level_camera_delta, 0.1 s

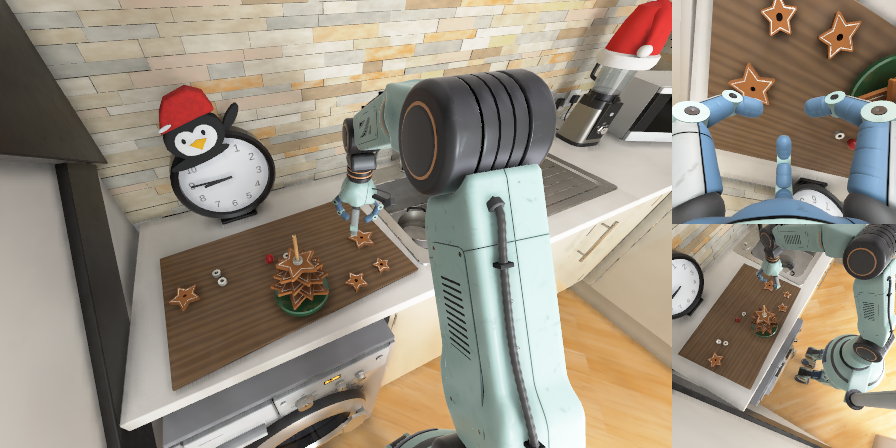R 54 507 550, -1 100 -2, -93 -1 -36, 48, tips 0 -32 132, 28 16 133, -28 16 132. Base. Camera 1539, 0 68 74, 100 0 0

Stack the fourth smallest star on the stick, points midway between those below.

R521526521501517499501t500500500i500500500m499500500 B500500500
